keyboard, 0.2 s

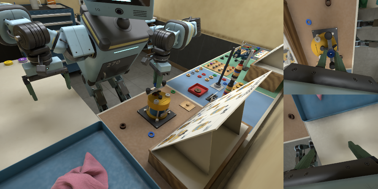R -319 367 475, 0 100 0, -75 0 -66, 110. L 97 397 612, 0 100 0, -37 0 93, 23. Base. Camera 577, 4 61 79, 100 -6 0

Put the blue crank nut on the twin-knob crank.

L> f3 x10
